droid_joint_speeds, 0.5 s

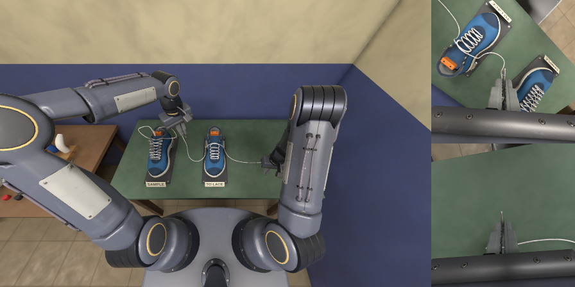R joints -14 47 -41 117 39 24 -47, 389 -278 72, 1 9 -100, 8 99 9, 4. L joints 2 22 25 96 -27 72 70, 446 141 334, 2 -5 -100, -61 79 -5, 4. Torso joints 578. Base. Head 0 54. Camera 46 0 803, 59 0 -81, 0 -100 0

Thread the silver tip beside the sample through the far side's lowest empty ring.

[-0.23, 0.28, 0.11, 0.19, 0.77, -0.29, 0.78, 1.00, -0.30, 0.25, -0.27, 0.03, -0.06, -0.21, 1.33, 1.00, 0.001, 0.000, 0.000, 0.000, 0.00, 0.00]
